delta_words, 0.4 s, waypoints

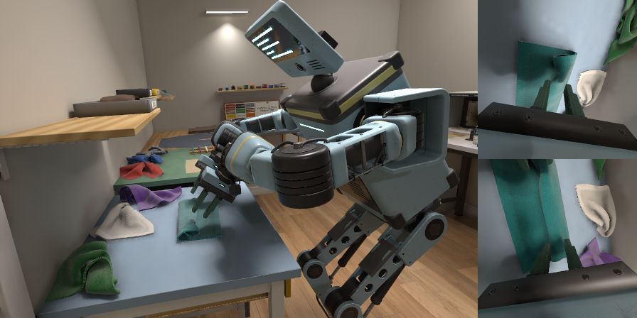R -155 341 884, -54 78 -32, -78 -60 -15, 27. L -127 342 742, -60 80 -1, -79 -60 -15, 27. Base. Camera 1162, -1 25 97, 100 5 0

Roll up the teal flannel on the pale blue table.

R left 16 up 14 near 3 tipaway 3 tipright 19 open 5 L left 16 up 13 near 3 tipaway 4 tipright 18 open 3
